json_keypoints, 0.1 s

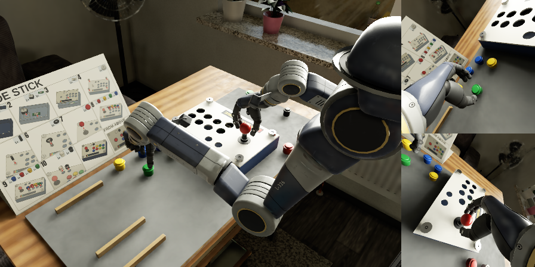R 402 -48 113, -1 0 -100, 99 -11 -1, 37, tips 15 20 125, 24 72 125, 6 73 125, -10 43 56, -22 41 51. L 544 215 76, 1 0 -100, -88 47 -1, 45, tips 15 -17 124, 24 -77 125, 7 -77 125, -10 -40 66, -22 -39 59. Base. Camera -35 630 715, 53 -58 -62, -73 -68 2
{"right": {"points": [402.7, -47.7, 233.0, 373.3, -44.9, 113.2, 430.4, -51.0, 112.8], "thumb": [15.4, 20.0, 124.6], "index": [23.7, 72.0, 125.4], "middle": [6.3, 72.9, 125.4], "ring": [-9.6, 42.8, 56.1], "little": [-21.9, 41.5, 50.7]}, "left": {"points": [542.9, 214.8, 196.2, 515.1, 230.1, 76.0, 572.5, 199.3, 76.4], "thumb": [15.2, -16.7, 124.3], "index": [24.1, -77.2, 125.4], "middle": [6.6, -76.6, 125.0], "ring": [-9.8, -40.2, 66.0], "little": [-21.5, -39.3, 59.4]}, "base": [0.0, 0.0, 0.000]}

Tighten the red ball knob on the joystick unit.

{"right": {"points": [403.4, -47.4, 233.3, 373.2, -57.1, 113.5, 432.5, -38.7, 113.2], "thumb": [15.4, 19.1, 124.6], "index": [23.7, 76.0, 125.4], "middle": [6.3, 75.8, 125.5], "ring": [-9.6, 41.8, 60.1], "little": [-21.9, 40.5, 54.7]}, "left": {"points": [543.1, 214.8, 196.1, 515.2, 230.1, 75.9, 572.6, 199.3, 76.3], "thumb": [15.3, -16.6, 124.3], "index": [24.1, -77.3, 125.4], "ring": [-9.9, -40.1, 65.7], "little": [-21.3, -39.2, 58.8]}, "base": [0.0, -0.1, 0.000]}
